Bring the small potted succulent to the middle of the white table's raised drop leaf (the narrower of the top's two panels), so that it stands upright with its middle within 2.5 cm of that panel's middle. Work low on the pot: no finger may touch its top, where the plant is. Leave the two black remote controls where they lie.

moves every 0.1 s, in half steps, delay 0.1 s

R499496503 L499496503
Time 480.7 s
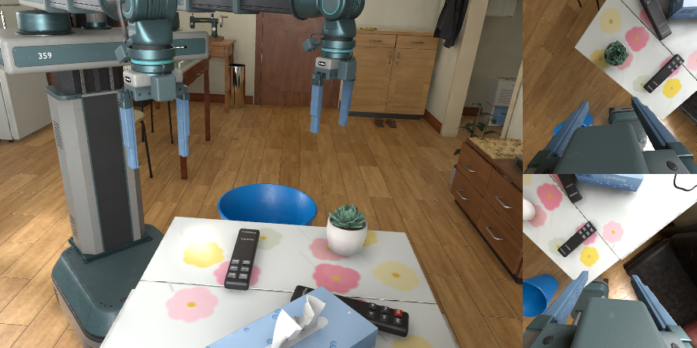C523 R458564412500600500423500436080e443501432 L536564462500600500423500436080e521501483

R497496503 L501496502497504497500
R491496506 L505496502493510494500
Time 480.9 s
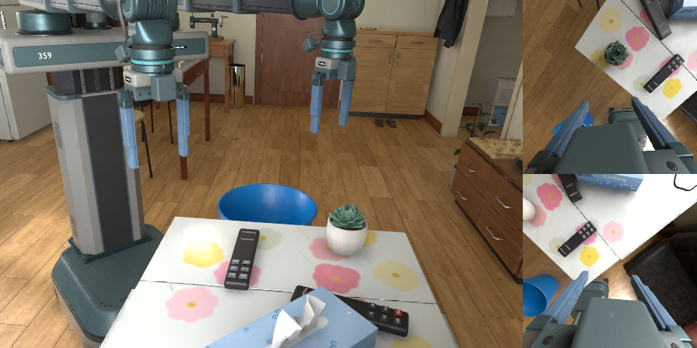C523 R458564412499600500423500436080e443501432 L537564462501600499422500437080e520501483

R484496508 L510494503488518492500
R475496514 L515492500483524489500
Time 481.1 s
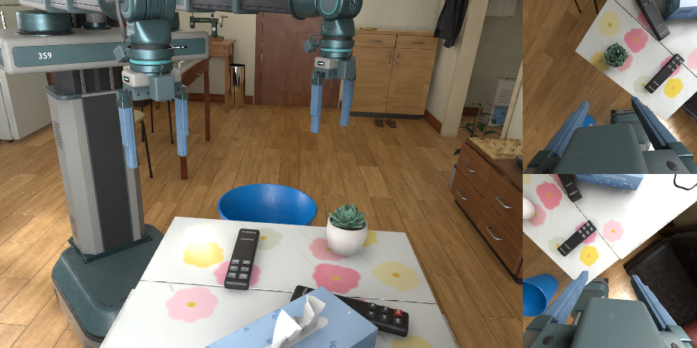C523 R457564413499600500423500436080e441501433 L538564462504600495419500442080e520501486

R468496521 L516490502480526488500
R461496526 L516488502478528487500
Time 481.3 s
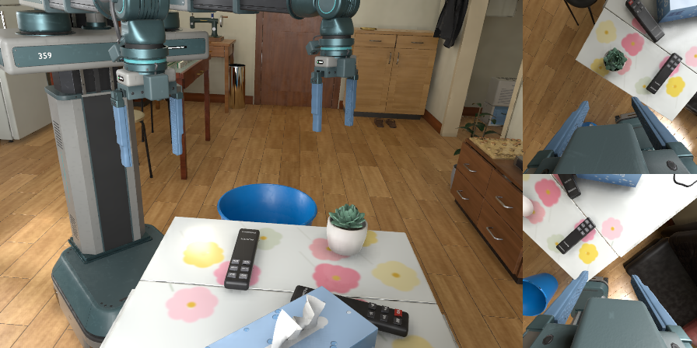C523 R453564415500600500423500436080e438501435 L540563462507599487413500450080e519501490

R457496528 L516486502479528489500
R455496528 L518484502479528491500
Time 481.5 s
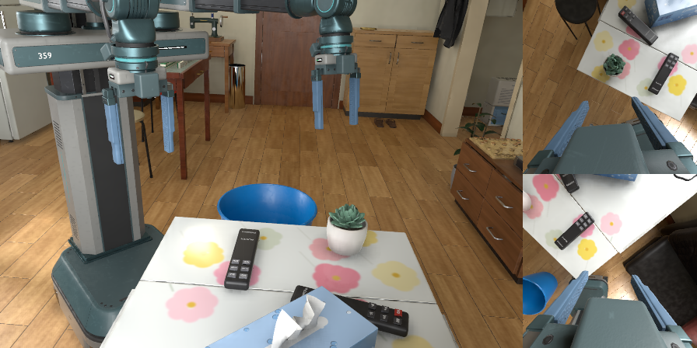C523 R449564418500600500423500436080e434501438 L541562463509597478408500460080e519501496

R453496529 L518482502477526492500
R452496530 L518480502476526492500
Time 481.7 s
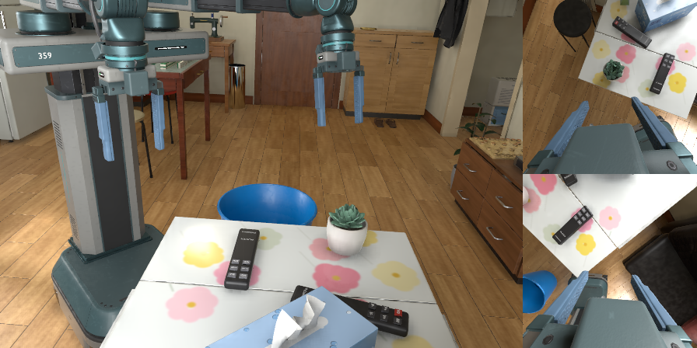C523 R444564421500600500423500436080e429501441 L544561463510595470405500470080e520501501

R452496530 L516476502476528494500
R453496529 L516476502477528496500
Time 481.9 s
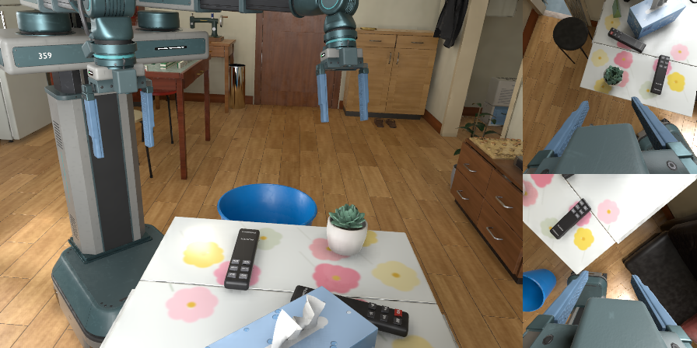C523 R439564424500600500423500436080e424501444 L545559463508591460402500480080e523501506

R453496529 L516474502477528496500
R453496529 L516472502477526496500
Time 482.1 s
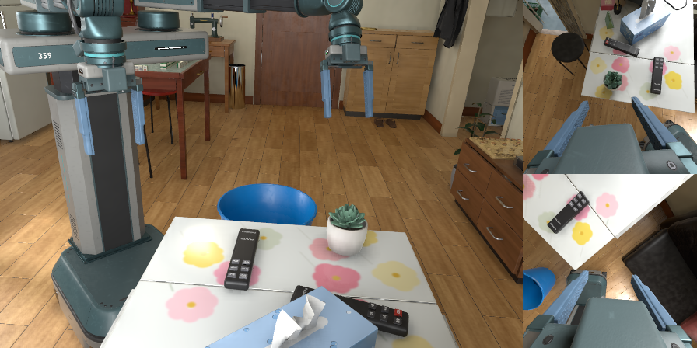C523 R434564427500600500423500436080e420501448 L547556463505588452400500490080e526501510

R453496529 L516468502476526499500
R453496529 L515468500477528501500
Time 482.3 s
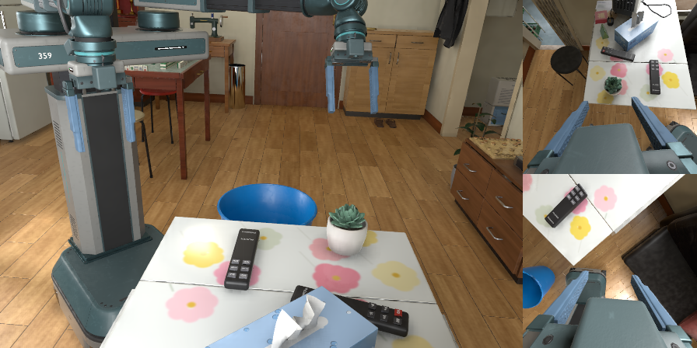C523 R429564430500600500423500436080e415501451 L549553463500583444400500500080e530501515

R453496529 L518466502477528502500
R455496526 L518464502477528502500
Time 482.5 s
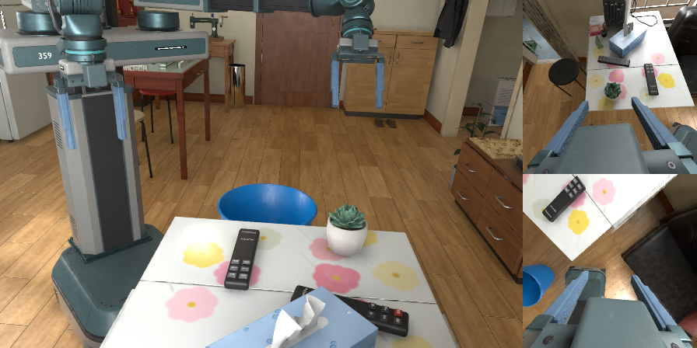C523 R424564433500600500423500436080e410501454 L551550463493578438401500511080e536501518

R460496524 L516462502478528504500
R467496519 L515460500479526506500
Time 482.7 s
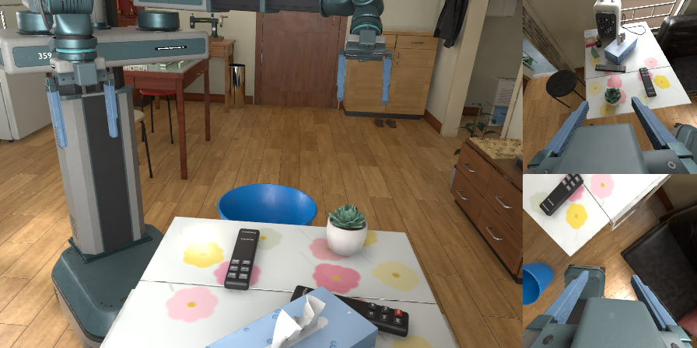C523 R419564435500600500423500436080e406501457 L553547463485572432402500521080e542501521

R476496516 L513464501481522505500
R483498511 L510472503484518504500
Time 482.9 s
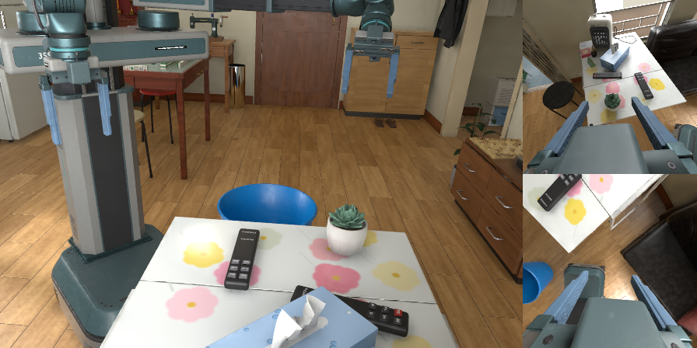C523 R417564437500600500423500436080e404501458 L555543463478567429404500530080e548501522

R490498506 L503482503490510502500
L501490502496504501500
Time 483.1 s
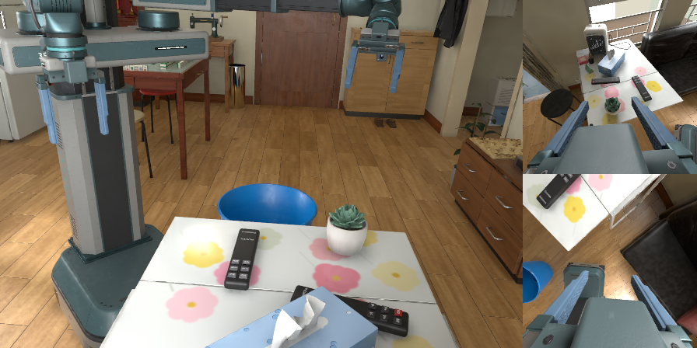C523 R415564437500600500423500436080e403501459 L556541463474564427406500534080e551501523

hold
hold
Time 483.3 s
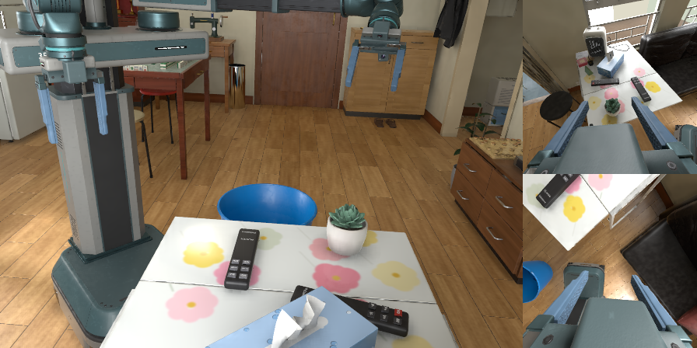C523 R415564437500600501423500436080e403501459 L556541463473563427406500534080e551501523

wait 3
L496496500
hold
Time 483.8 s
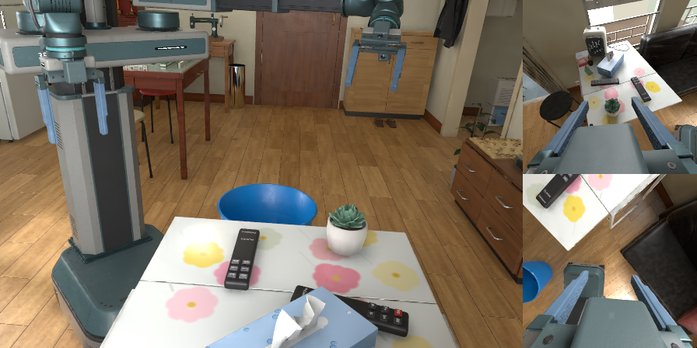C523 R415564437500600501423500436080e403501459 L556541463473563427406500534080e551501523

L496496501
hold
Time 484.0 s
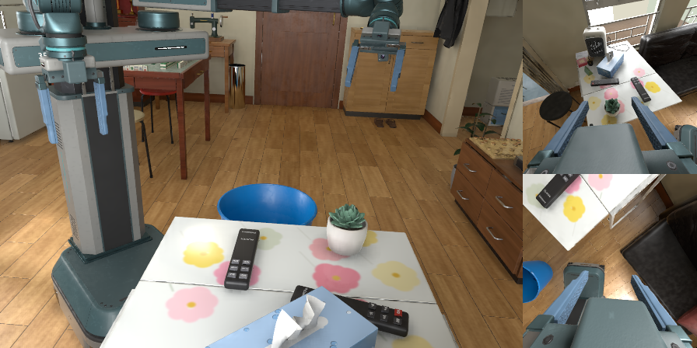C523 R415564437500600501423500436080e403501459 L555541463473563427406500534080e551501523

hold
L499498503
R498502501 L499502503
R498510501e500512500 L498508501e500512500
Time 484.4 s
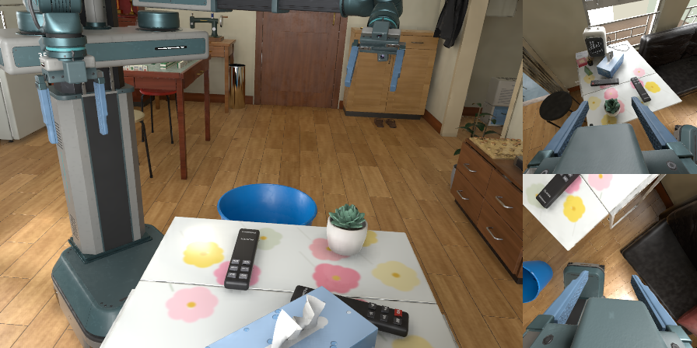C523 R415564437500600501423500436080e403501459 L555541463473563427406500534080e551501523

R499518503e500522500 L498518501e500522500
R499526503e500530500 L498526501e500530500
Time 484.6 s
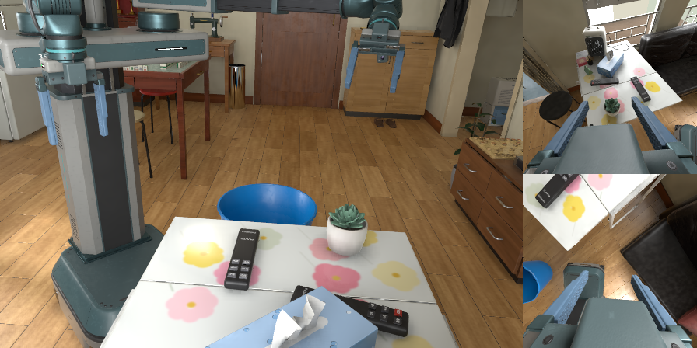C523 R415566437500600501423500436080e403503459 L555543463473563427406500534080e551503523

R498534501e500536500 L498534501e500536500
R498542501e500542500 L498540501e499542498
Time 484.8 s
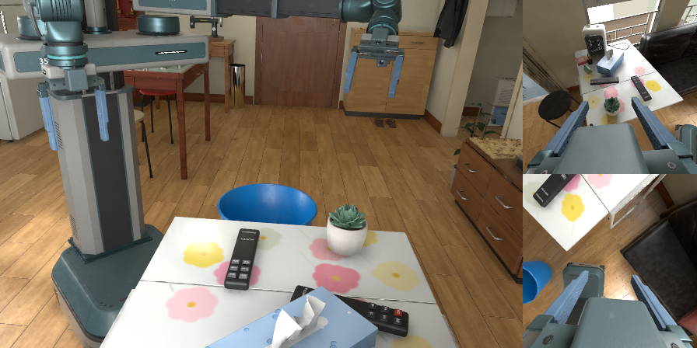C523 R415569438500600501423500436080e403507459 L555546463473563427406500534080e551507523

R498548501e500544500 L498548501e499544496
R499556503e500544500 L499554503e500544494
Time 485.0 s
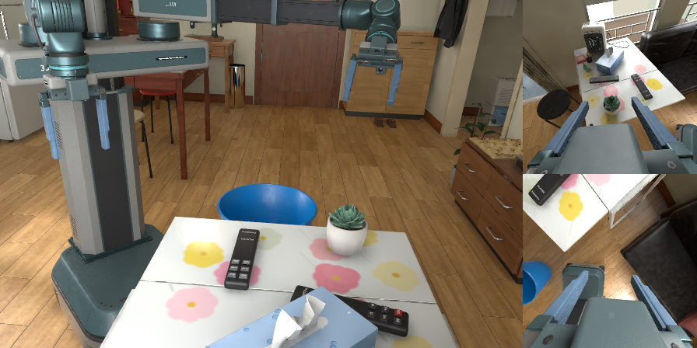C523 R415574437500600501423500436080e403512459 L555551463473564427406500534080e551512523

R498554501e500544500 L499552503e500544496
R498554501e500544500 L498548501e501544497
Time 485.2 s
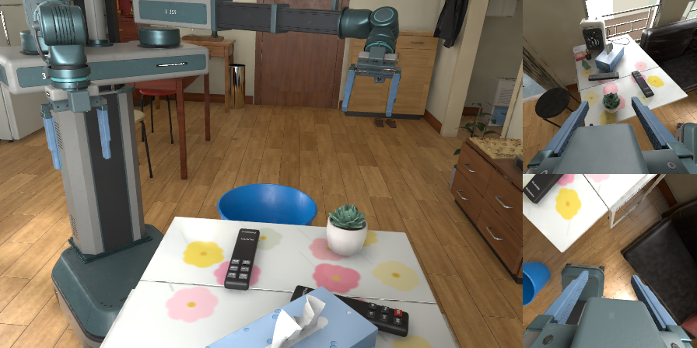C523 R415579438500600501423500436080e403517459 L555557463474565428406500534080e551517522

R498554501e500544500 L498546501e501544497
R499556503e500544500 L499548503e501544497
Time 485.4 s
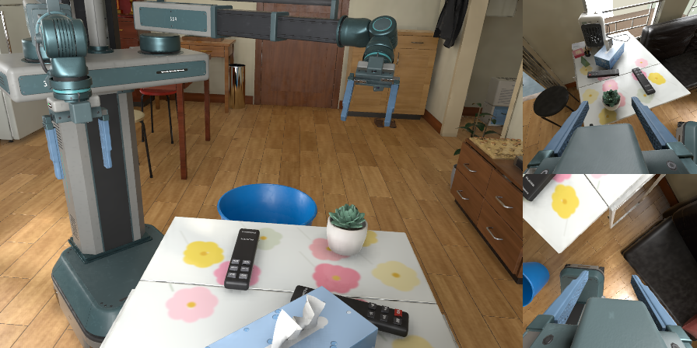C523 R415584437500600501423500436080e403522459 L555562463474565429406500534080e551522522

R499554503e500544500 L499548503e502544499
R498554501e502544499 L498546501e501544497
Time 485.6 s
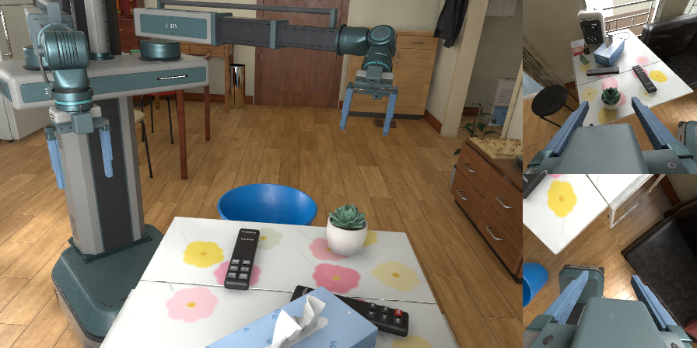C523 R415589438500600501423500436080e403527459 L555567463474565429406500534080e551527522

R500554500e502544499 L500546500e501544497
R500556500e502544499 L500546500e501544497
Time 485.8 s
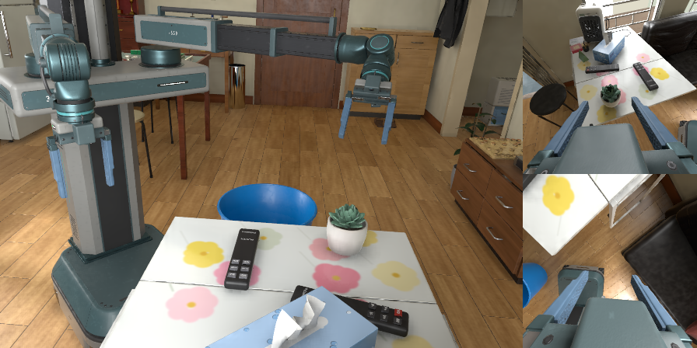C523 R415594437500600500423500436080e403532459 L555572463474565429406500534080e551532522

R498556501e500544500 L499546503e500544500
R498556501e500544500 L499546503e500544500
